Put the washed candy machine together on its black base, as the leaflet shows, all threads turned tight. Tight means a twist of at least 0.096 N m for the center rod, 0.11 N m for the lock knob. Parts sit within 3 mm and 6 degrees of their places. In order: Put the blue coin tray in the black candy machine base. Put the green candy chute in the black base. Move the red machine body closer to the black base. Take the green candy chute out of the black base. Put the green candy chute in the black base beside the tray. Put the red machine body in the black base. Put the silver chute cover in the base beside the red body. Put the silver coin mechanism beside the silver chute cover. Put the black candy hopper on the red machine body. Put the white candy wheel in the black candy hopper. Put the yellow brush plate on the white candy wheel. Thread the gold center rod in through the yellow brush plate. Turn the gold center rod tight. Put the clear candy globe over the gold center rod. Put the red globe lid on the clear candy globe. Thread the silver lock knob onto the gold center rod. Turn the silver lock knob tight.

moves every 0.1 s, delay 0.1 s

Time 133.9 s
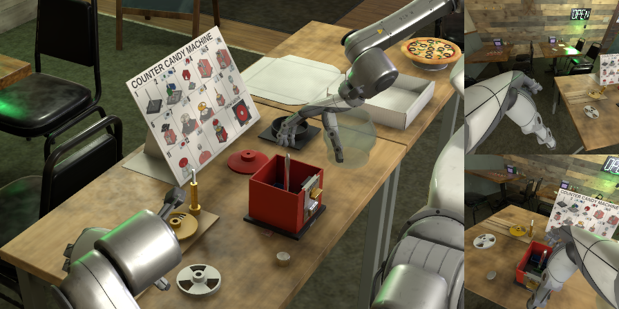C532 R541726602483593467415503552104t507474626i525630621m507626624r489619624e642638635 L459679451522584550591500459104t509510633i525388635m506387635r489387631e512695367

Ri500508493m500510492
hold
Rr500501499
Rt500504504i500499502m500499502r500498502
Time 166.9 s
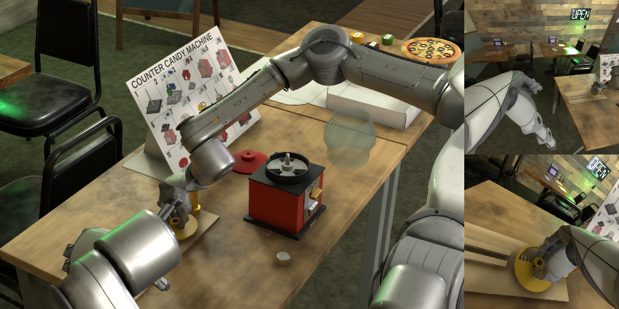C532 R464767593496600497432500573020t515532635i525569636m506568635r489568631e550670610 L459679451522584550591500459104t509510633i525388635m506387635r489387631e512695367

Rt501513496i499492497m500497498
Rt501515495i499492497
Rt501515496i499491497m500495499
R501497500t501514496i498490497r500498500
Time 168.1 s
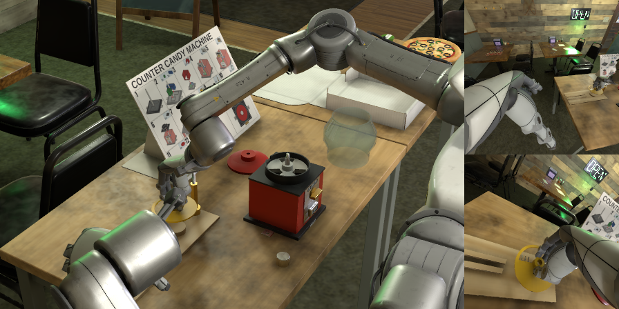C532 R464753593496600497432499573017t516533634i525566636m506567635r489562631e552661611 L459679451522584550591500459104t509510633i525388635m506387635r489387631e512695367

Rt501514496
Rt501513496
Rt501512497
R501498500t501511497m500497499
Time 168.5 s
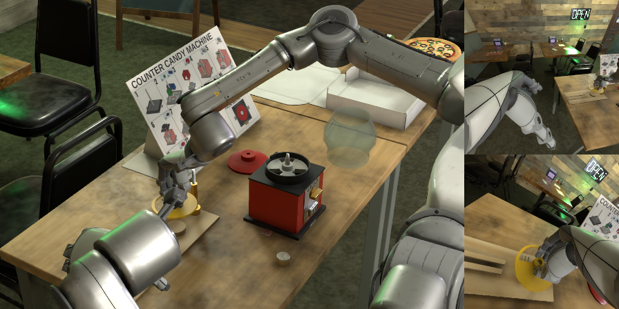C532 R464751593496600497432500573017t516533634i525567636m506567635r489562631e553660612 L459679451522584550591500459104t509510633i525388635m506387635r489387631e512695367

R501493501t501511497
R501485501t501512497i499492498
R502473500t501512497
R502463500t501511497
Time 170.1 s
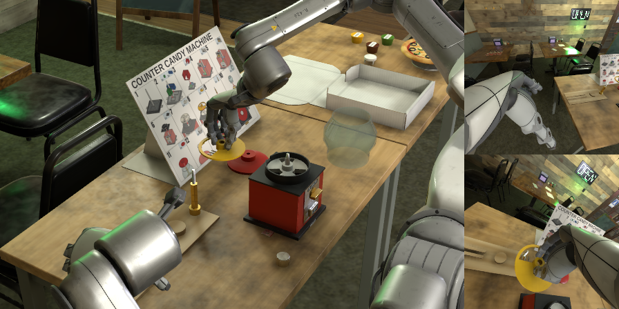C532 R494718601495600497433499574017t516533634i525567635m506567635r489562631e583635626 L459679451522584550591500459104t509510633i525388635m506387635r489387631e512695367

R551500513499502499500t501520494e542495512
R550501513t501518494e542496510
R547502512t501517495i498487496
R541505511t501516495i498488496m500495498
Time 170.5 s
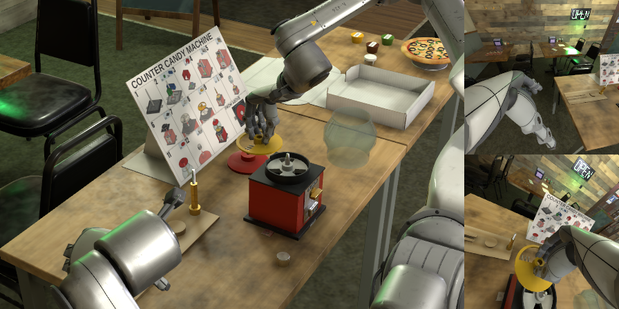C532 R515718606495600496435500576017t516534634i525567636m506567635r489562631e603633633 L459679451522584550591500459104t509510633i525388635m506387635r489387631e512695367

R531510508500501499500t501515495
R520513505t501514496i499489496m500496498
R510512502t500512497i499490497m500496499
R504509501499500499500t500510497i499492497m500497499
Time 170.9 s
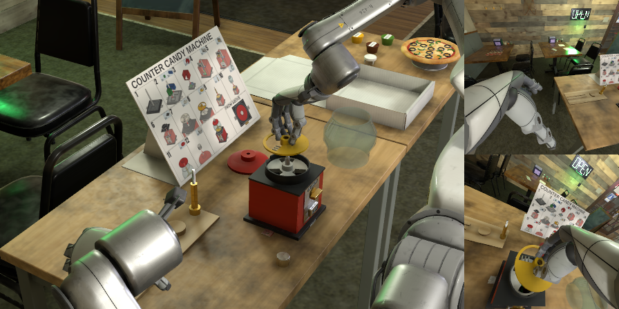C532 R529722610495600496435500576017t516533634i525566636m506566635r489562631e615635636 L459679451522584550591500459104t509510633i525388635m506387635r489387631e512695367

R502505500t500510497
Rt500511497
Rt500511497
Rt500513497
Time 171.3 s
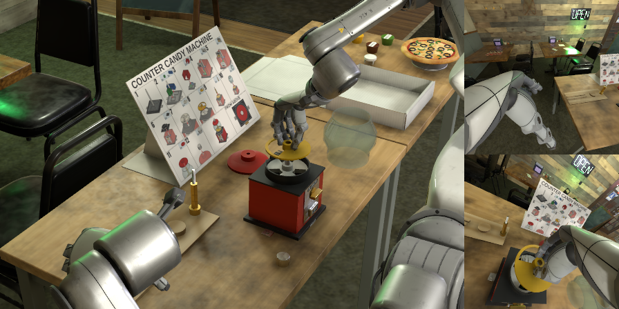C532 R529724610496600495435501576018t516532634i525566635m506566635r489562631e615636636 L459679451522584550591500459104t509510633i525388635m506387635r489387631e512695367

Rt500513497i498491498
R501500500501500500500t500513497
R502501500501501500500t500512497
R502501500501501499500t500512497i499491497
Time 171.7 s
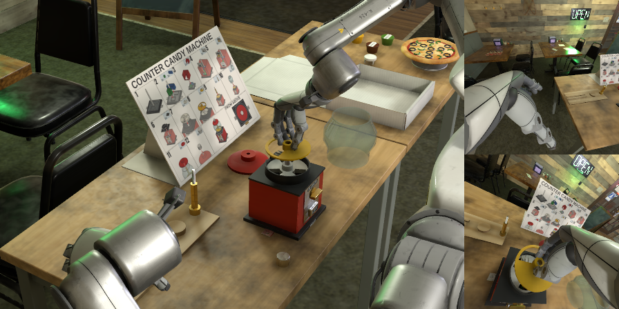C532 R529724610496600496435501576018t516533634i525567636m506567635r489562631e614636636 L459679451522584550591500459104t509510633i525388635m506387635r489387631e512695367

R501502500t500511497i499492497
R501504500501500500500t500510497
R502506501t500509497m500498499
R502507501t500509497
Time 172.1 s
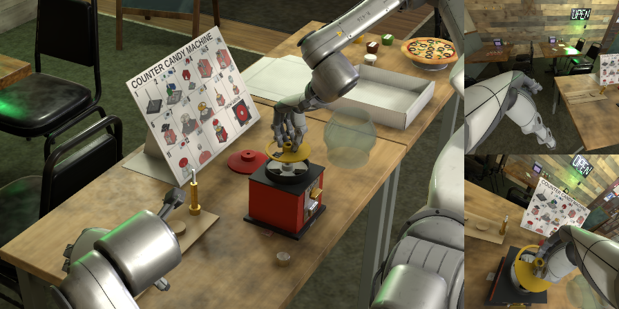C532 R529726610497600497436500577018t516532634i525566636m506566635r489562631e613637636 L459679451522584550591500459104t509510633i525388635m506387635r489387631e512695367

R501508500t500511497
R501509500t500513497i499492497m501497499
R501510500t500514496i499491497
R502509500t500514496m500497499
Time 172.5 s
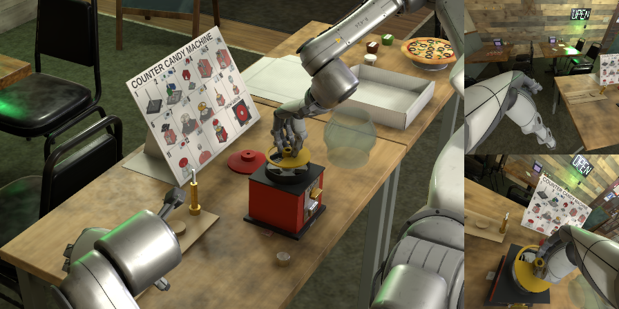C532 R529730610497600497436500577018t516533634i525566635m507566635r489562631e611638637 L459679451522584550591500459104t509510633i525388635m506387635r489387631e512695367

R502508500t500514496
R502507500t500513497
R501507500t500513497
R501505501t500513497e495500499
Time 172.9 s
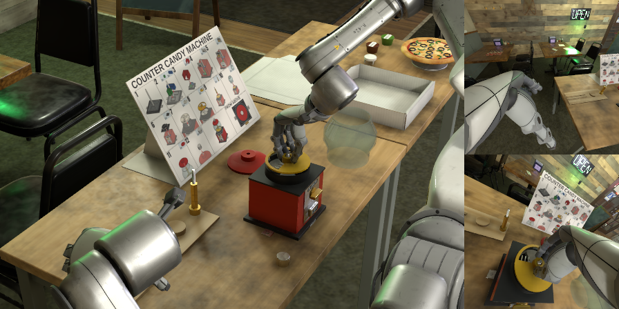C532 R529734610497600497436500577017t516533634i526566635m506567635r489562631e609640637 L459679451522584550591500459104t509510633i525388635m506387635r489387631e512695367

R501503501t500513497
Rt500512497
Rt500513496
Rt500511497i498492497
Rt500512497i498491497
Rt500510498i499493498m500498499
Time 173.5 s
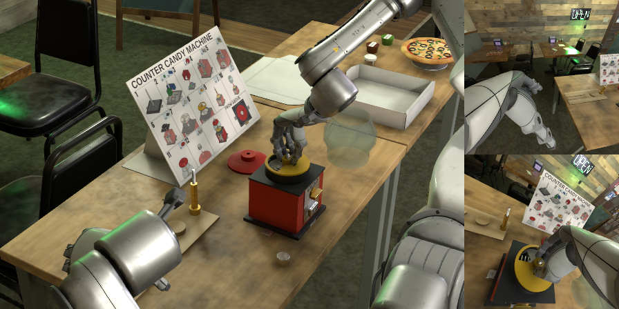C532 R529735610497600497436500577018t516532634i526567635m506567635r489562631e608640637 L459679451522584550591500459104t509510633i525388635m506387635r489387631e512695367

Rt500503499i500497499m500499499
R502500500t500499500i501500500m500501500
Ri500501500r500501500
R501499500t500499500m500501500r500502500
R501498500t500499500i499501500m500501500
Rt500497500i500503500m500503500r500504500
R502498500t499493500i499508500m500507500r500508500
R502497500t499492500i500510500m500510500r500509500
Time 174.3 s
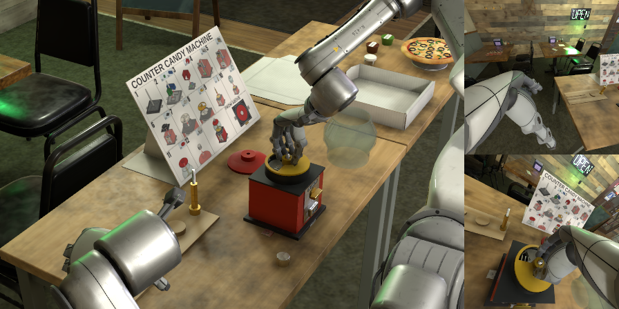C532 R529734610497600497436500577022t515530634i526569636m506569635r489564631e609640637 L459679451522584550591500459104t509510633i525388635m506387635r489387631e512695367

R501493500t499493500i499509500m500509500r500513500
R501487501r500510500
R499479501i500502500
R495473500500501500500
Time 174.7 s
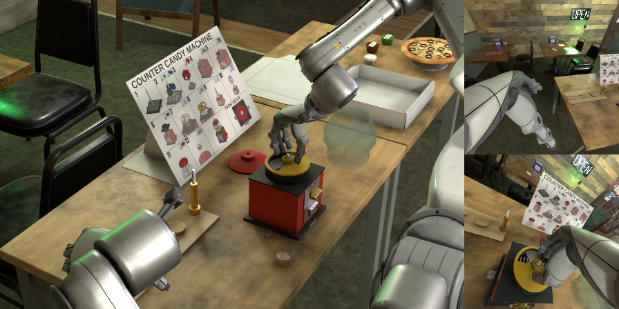C532 R529731610497600497436500577041t514522634i525580636m506579635r489578631e610639637 L459679451522584550591500459104t509510633i525388635m506387635r489387631e512695367

R485474500500502500500
R474479500501502500500
R463488500501503500500
R455496500502504500500e454498488
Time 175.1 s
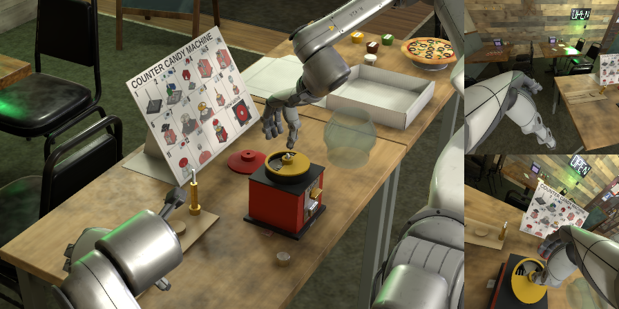C532 R523721610497600498438500578042t514521634i525580636m506580635r489580631e607635634 L459679451522584550591500459104t509510633i525388635m506387635r489387631e512695367

R452501501502505500500e450501485
R451503500502505501500
R452507500502504501500
R452511501503504501500
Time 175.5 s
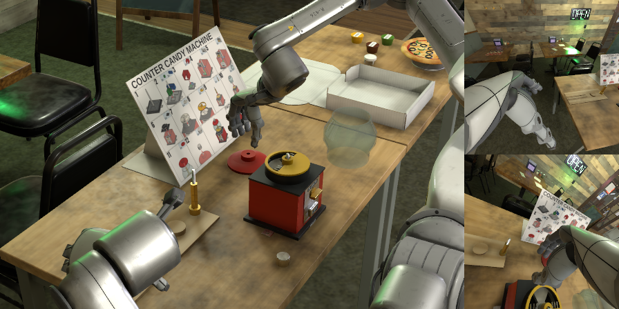C532 R502721610498600500443499582042t514521634i525580636m506580635r489580631e588635628 L458679451522584550591500459104t509510633i525388635m506387635r489387631e512695367

R455518501502504501500
R460524500502504501500
R469528501502503502500
R477528501502502502500
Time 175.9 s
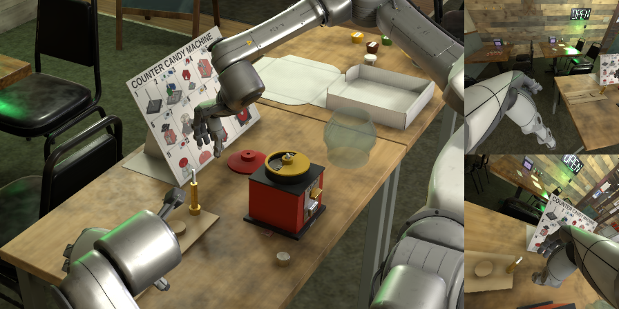C532 R482728610499600503448497585042t514521634i525580636m506580635r489580631e569643621 L459679451522584550591500459104t509510633i525388635m506387635r489387631e512695367

R487522501
R494516501501501501500
R499508501
hold
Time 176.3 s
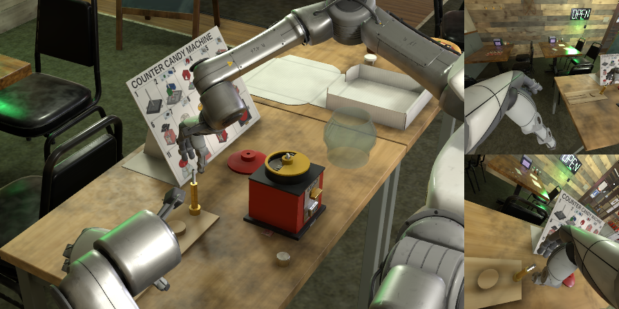C532 R474738610498600505450495587042t514521634i525580636m506580635r489580631e561650617 L459679451522584550591500459104t509510633i525388635m506387635r489387631e512695367

hold
hold
R501503500
R501507500
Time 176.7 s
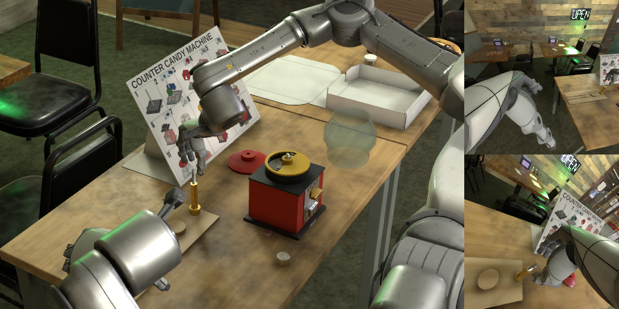C532 R474739610498600505450494587042t514521634i525580636m506580635r489580631e561651617 L459679451522584550591500459104t509510633i525388635m506387635r489387631e512695367

R501513500
R501518500499500501500
R501522500
R502523500
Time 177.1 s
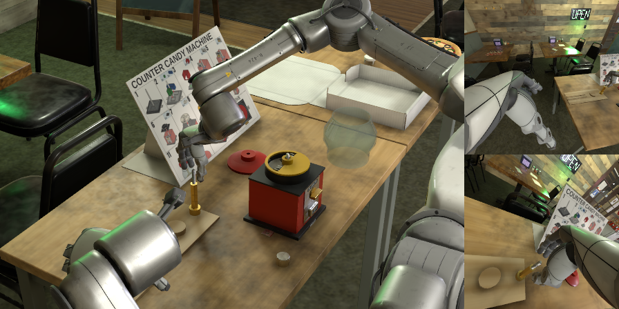C532 R474745610497600504450495587042t514521634i525580636m506580635r489580631e560654617 L459679451522584550591500459104t509510633i525388635m506387635r489387631e512695367

R502520501
R502515501
R501510500
R501505500
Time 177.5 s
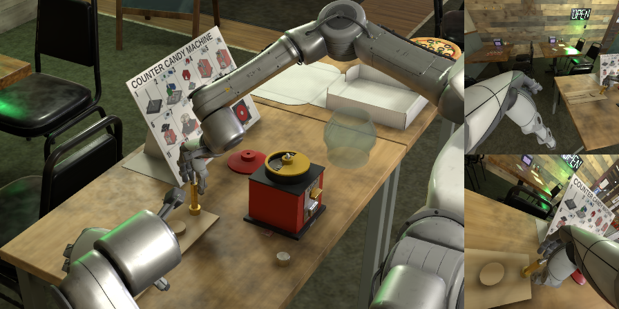C532 R474753610497600504450495587042t514521634i525580636m506580635r489580631e558660617 L459679451522584550591500459104t509510633i525388635m506387635r489387631e512695367

R502502500
hold
hold
R501499500
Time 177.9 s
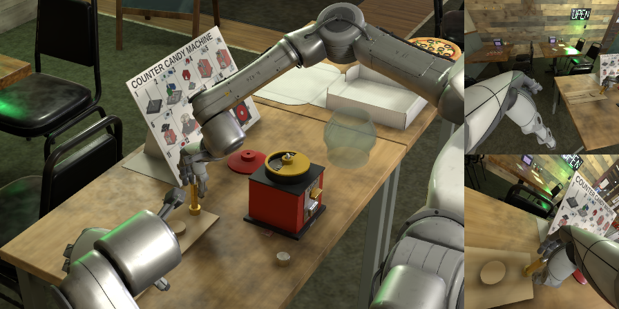C532 R474755610497600504450495587042t514521634i525580636m506580635r489580631e557661617 L459679451522584550591500459104t509510633i525388635m506387635r489387631e512695367

Rt501504500i500497500m500499500r500498500
Rt501507500i500494500m500495500r500495500
Ri500494500r500495500
Rt501505500i500494500m500495500r500495500
Rt501505500i500494500m500495500r500495500
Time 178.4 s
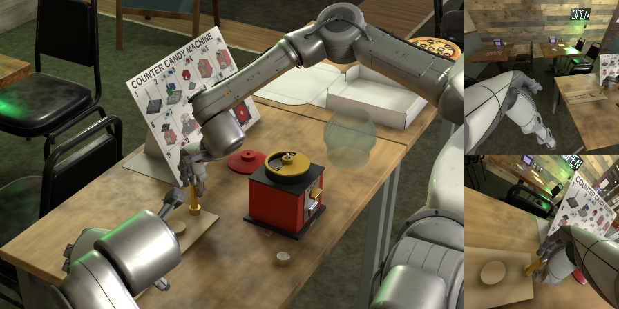C532 R474755610497600504450495587031t515528634i525574636m506576635r489575631e557661617 L459679451522584550591500459104t509510633i525388635m506387635r489387631e512695367

Ri500494500m500495500r500495500
Rt501504500i500494500m500495500r500495500
Rt501504500i500494500m500495500r500495500
Rt501505500i500494500m500495500r500495500
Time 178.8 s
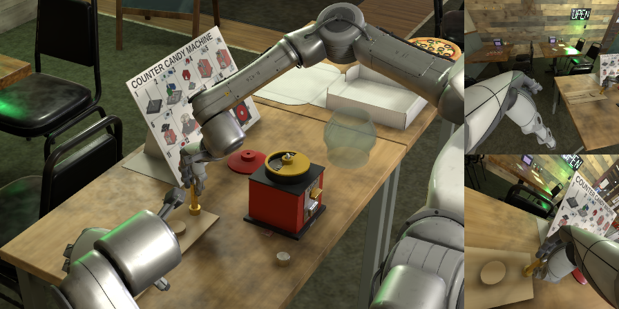C532 R474755610497600504450495587020t516532634i525567636m506570635r489569631e557661617 L459679451522584550591500459104t509510633i525388635m506387635r489387631e512695367

Rt501505500i500493500m500495500r500495500
Rt501505500i500493499m500495500r500495500
Rt500500499i499498499m500495500r500495500
Ri499500499m500495500r500495500
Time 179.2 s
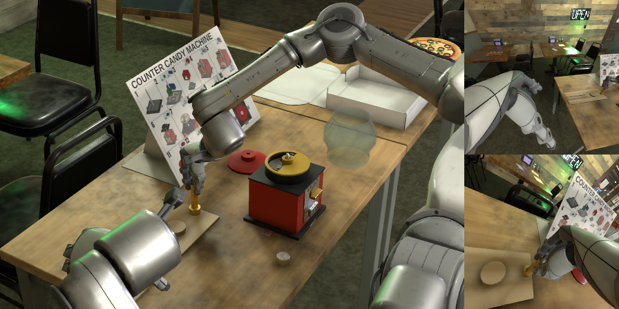C532 R474755610497600504450495587010t516536635i526561636m506564635r489563632e557661617 L459679451522584550591500459104t509510633i525388635m506387635r489387631e512695367

Rt501506498i499495498m500500499r500494500
Rt502514497i499491498m500500499
Rt502517496i499490498m500499499
Rt501514496i498491497m500496498
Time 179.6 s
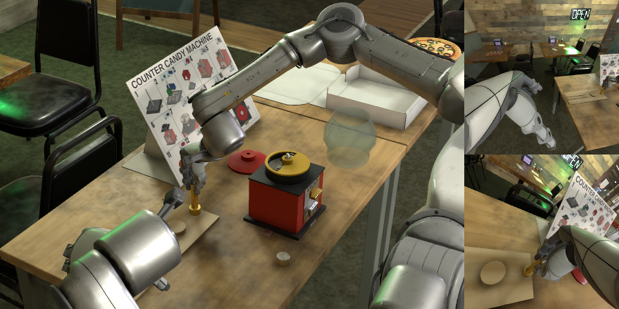C532 R474755610497600504450495587008t516538634i526561636m506564635r489557632e557661617 L459679451522584550591500459104t509510633i525388635m506387635r489387631e512695367

R501497500t501513496i498490496
R501494501t501513496m500495498
R501487501t501514495
R502480500t501516495i497490496m500495498
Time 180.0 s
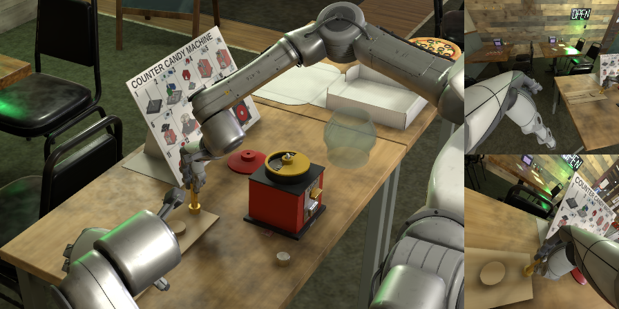C532 R474754610497600504450495587007t517538634i526560636m506563635r489556632e558660617 L459679451522584550591500459104t509510633i525388635m506387635r489387631e512695367

R502472499t501518494i497489496m500494498
R502468500t501518494m500494497
R501473500t501517494i497488495
R501482500t501517494
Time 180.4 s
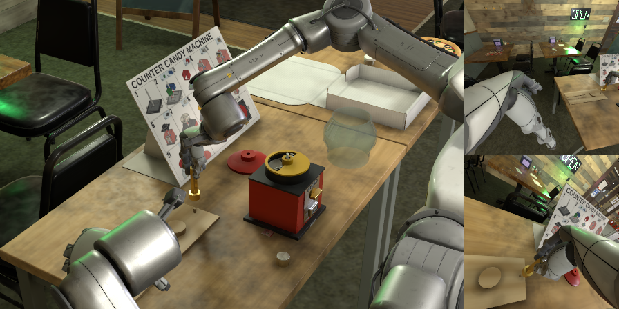C532 R474742610497600504450495587007t517539634i526560636m506563635r489556632e561653618 L459679451522584550591500459104t509510633i525388635m506387635r489387631e512695367

R501491501t501517494
R501496501t501517494
Rt501517494
Rt501517494
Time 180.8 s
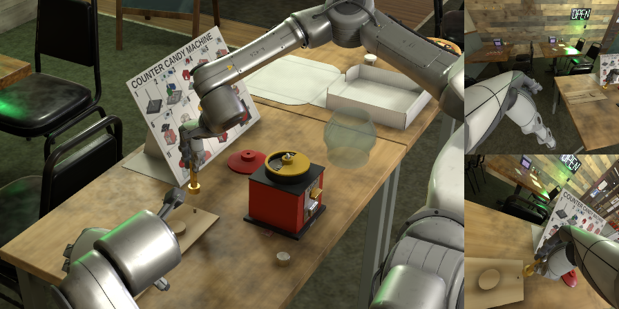C532 R474740610497600504450495587007t517539634i526560636m506563635r489556632e561652618 L459679451522584550591500459104t509510633i525388635m506387635r489387631e512695367

R502497500t501517494
R503493500t501517494
R504487500500499500500t501517494e502491499
R507477500500498500500t501517494
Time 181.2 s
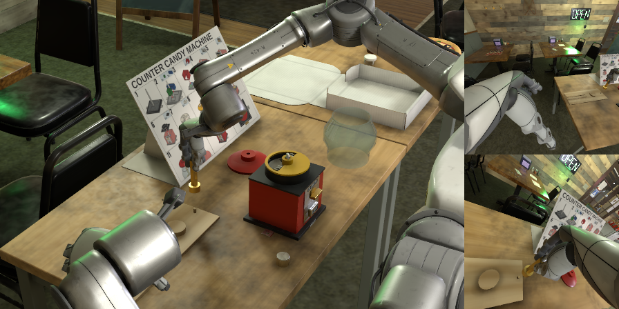C532 R475738610497600504450495587007t517539634i526560636m506563635r489556632e561651618 L459679451522584550591500459104t509510633i525388635m506387635r489387631e512695367

R510468500500496500500t501517494
R515460500500493500500t501517494
R521457500500490500500t500517494
R528459500500486500500t500517494
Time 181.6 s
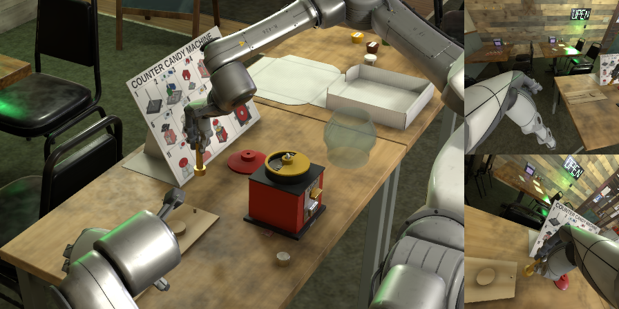C532 R479724610496600504443494582007t517539634i526560636m506563635r489556632e568642620 L459679451522584550591500459104t509510633i525388635m506387635r489387631e512695367

R533462500500483500500t500517494
R538468500499481500500t500517494
R542474500499478499500t500517494
R546481500499476499500t500517494
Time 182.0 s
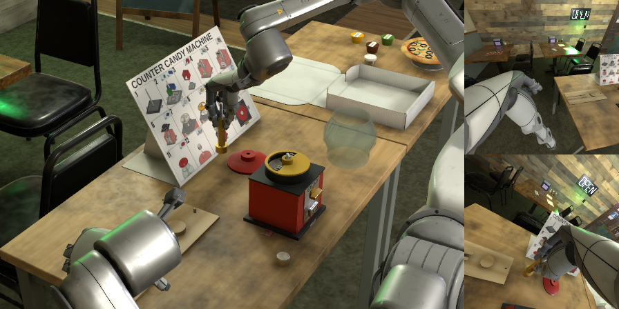C532 R493710610495600503424494565007t517539634i526560636m506563635r489556632e588634628 L459679451522584550591500459104t509510633i525388635m506387635r489387631e512695367

R548488500499476500500t500517494
R549494500499475500500t500517494e563508514
R549497500499475500500t500517494e561510509
R546500500499476500500t500517494
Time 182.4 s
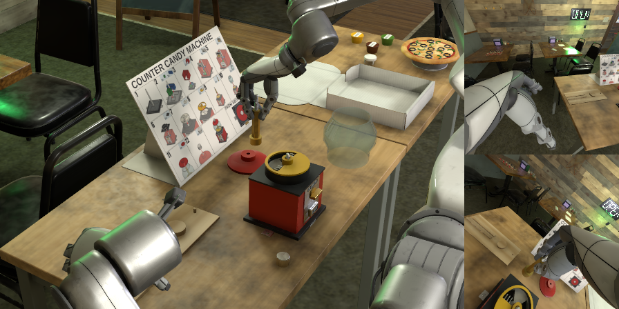C532 R513705610494600502406494533007t517539634i526560636m506563635r489556632e614634635 L459679451522584550591500459104t509510633i525388635m506387635r489387631e512696367

R541505500499479500500t500517494
R530509501499484500500t500517494
R520512501499489499500t500517494
R511512500t500517494
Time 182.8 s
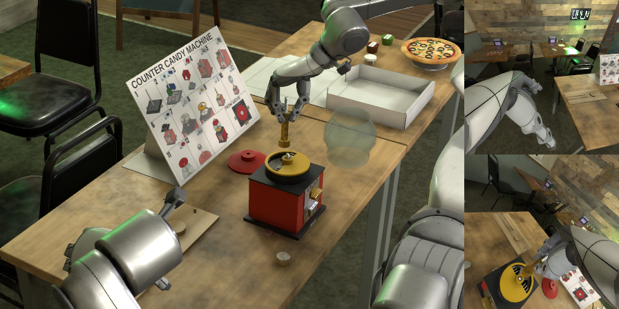C532 R528708610493600500400494507007t517539634i526560636m506563635r489556632e635640637 L459679451522584550591500459104t509510633i525388635m506387635r489387631e512695367

R504509500t500517494
R502504500t499517494
Rt499517494i498488496
Rt499517494m500493497
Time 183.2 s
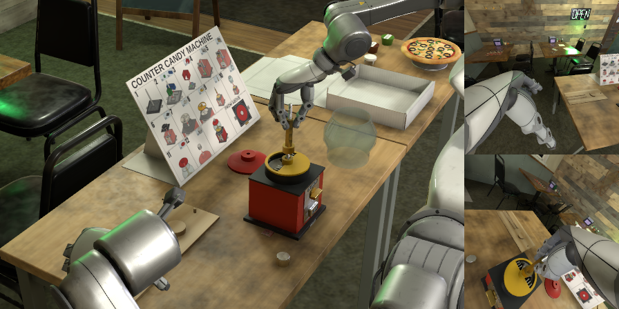C532 R530711610495600499400495504007t517539634i526560636m506563635r489556632e638642638 L459679451522584550591500459104t509510633i525388635m506387635r489387631e512695367

Rt499517494
Rt499517494
R500499499t499517494
R500500499t499517494
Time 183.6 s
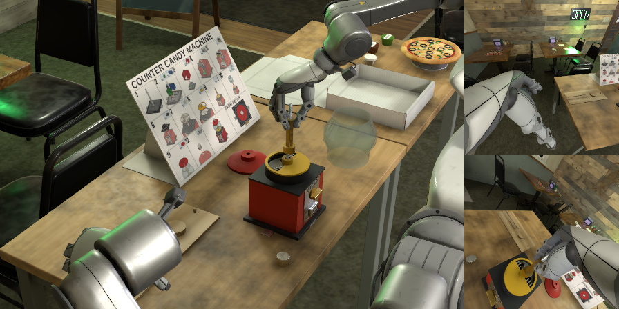C532 R530711610495600499400495504006t517539634i527560636m507563635r489556632e638642638 L459679451522584550591500459104t509510633i525388635m506387635r489387631e512695367

Rt499517494
R501501500499499500500t499517494
R501502500t499516494
R501504500t499516494
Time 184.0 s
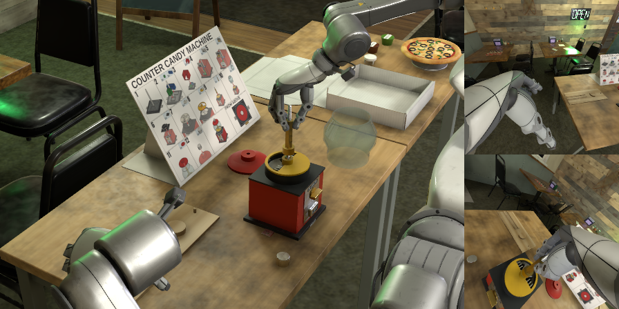C532 R530712610495600498400495503006t517539634i527560636m507563635r489556632e637643638 L459679451522584550591500459104t509510633i525388635m506387635r489387631e512695367

R501505500t499517494
R501505500t499517494
R501503500t499517494
R502502499t499517494
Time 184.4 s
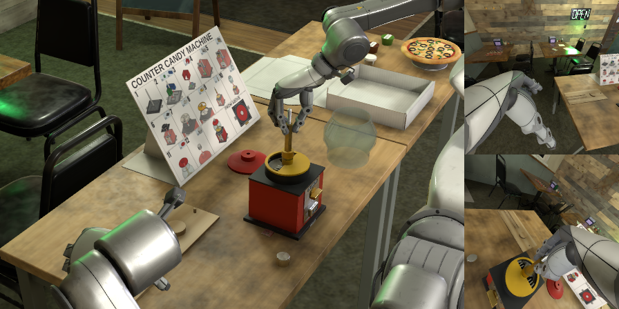C532 R529714610495600498400495503006t517539634i527559636m507563635r489556632e636643638 L459679451522584550591500459104t509510633i525388635m506387635r489387631e512695367

Rt499517494
Rt499517494i497490496
Rt499517494
Rt499517494
R501502500500502500500t499517494
R501502500500509500500t499517494
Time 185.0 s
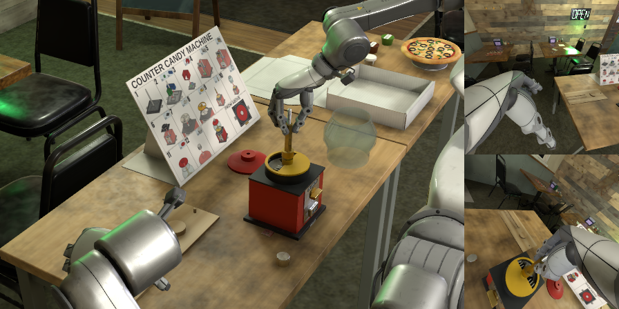C532 R529714610495600498400495504006t517539634i526559636m507563635r489556632e636643638 L459679451522584550591500459104t509510633i525388635m506387635r489387631e512695367

R502502499500519499500t499517494
R502502498500531499500t499517494
R501502499500540500500t499516494
R500502499500546500500t499516495i497489496
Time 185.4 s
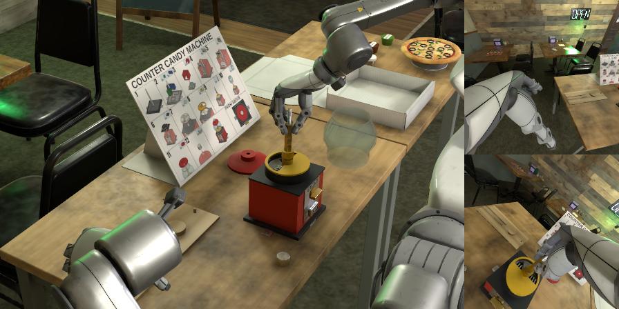C532 R530715610495600499407495537006t517539634i526560636m507563635r489556632e633641638 L459679451522584550591500459104t509510633i525388635m506387635r489387631e512695367

R500502499501551500500t499516495
R500502499501554499500t499516494e430488489
R500502499501555499500t499516494
R500502500501555499500t499516494
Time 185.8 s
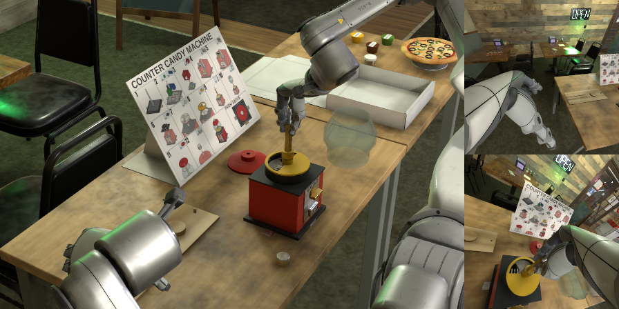C532 R529715609495600503458496590006t517539634i526560636m507563635r489556632e611636635 L459679451522584550591500459104t509510633i525388635m506387635r489387631e512695367

R500502500501555499500t499516494e440501483
R501502500500555498500t499517494e447490475
R501502500500555499500t499516494e455483471
R501501500500555499500t499516494e464487474
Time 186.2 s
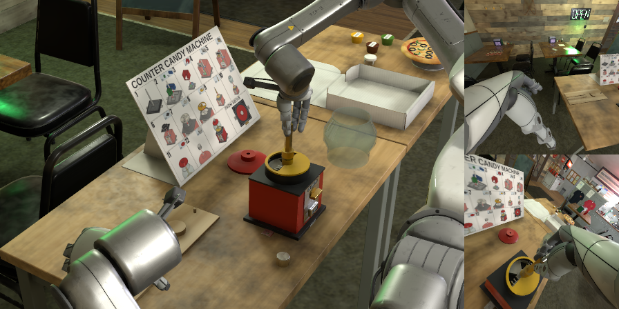C532 R529715610500600505546496589006t517539634i526559636m507563635r489556632e584631624 L459679451522584550591500459104t509510633i525388635m506387635r489387631e512695367

R501501501500554499500t499516494i497489495
R501501501500555500500t499516495e481514496
R502502501500555500500t499516495
R502501501499555500500t499516495
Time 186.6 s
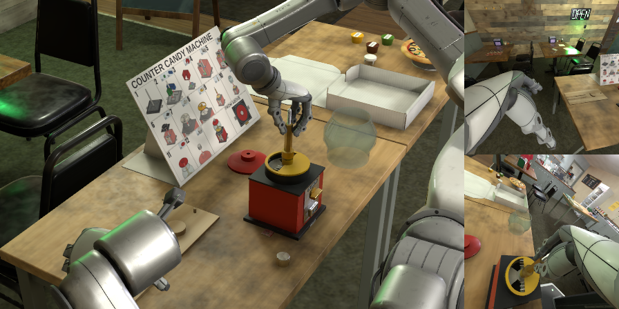C532 R529715610503600504593495537006t517539634i526560636m507563635r489556632e577632621 L459679451522584550591500459104t509510633i525388635m506387635r489387631e512695367

R502501501499555500500t499516495e504518512
R502502501499554500500t499516494
R503501501499554500500t499516494
R503501501499555501500t499516494
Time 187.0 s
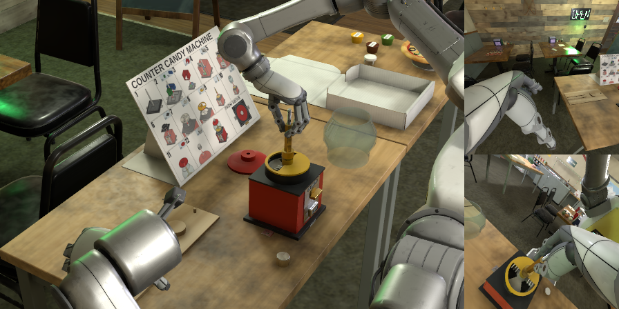C532 R529715610505600500591495459006t517539634i526559635m507563635r489556632e579639626 L459679451522584550591500459104t509510633i525388635m506387635r489387631e512695367

R503501501499555501500t499517494
R503501500499555500500t499517494
R503501500499555500500t499517494
R503501500499555501500t499517494i497490496
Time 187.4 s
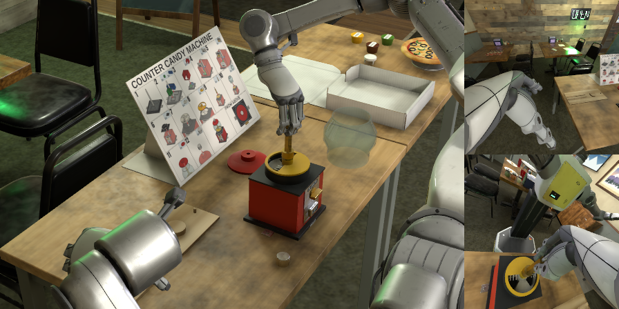C532 R529715610503600496524496403006t517538634i526559635m506562635r489556632e599642636 L459679451522584550591500459104t509510633i525388635m506387635r489387631e512695367

R503501500499555501500t499517494e554496508
R503501500499555501500t499517494
R503501499499555501500t499517494
R503501499499554501500t499517494
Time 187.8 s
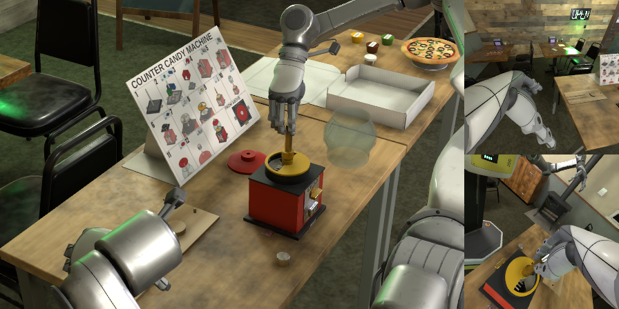C532 R529715610500600496455496411006t517538634i526559635m506562635r489556632e616640638 L459679451522584550591500459104t509510633i525388635m506387635r489387631e512696367

R503501499499553501500t499517494e538494496
R502501499499545501500t499516494
R502501499499533502500t499516495e511487493
R501501499499520501500t499516495
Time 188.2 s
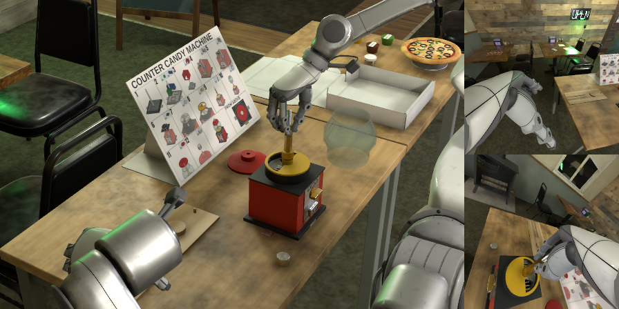C532 R530715610496600497408495462006t517539634i526559635m506563635r489556632e632636636 L459679451522584550591500459104t509510633i525388635m506387635r489387631e512695367

Rt499516495
R501500500500502500500t499516494
Rt499517494
Rt499517494
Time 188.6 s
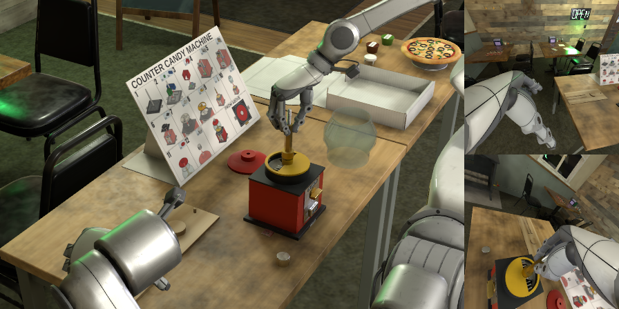C532 R529715610495600497404495474006t517539634i526559635m506563635r489556632e633633634 L459679451522584550591500459104t509510633i525388635m506387635r489387631e512695367

R502501500t499508498i498495499m500497499
Rt500499500i500499500m500499500
Ri500501500m500501500r500501500
Rt500499500
Rm500501500r500502500
Rt500499500i500501500m500502500r500502500
Rt499495500i500506500m500506500r500506500
Rt499493500i501512500m500509500r500508500
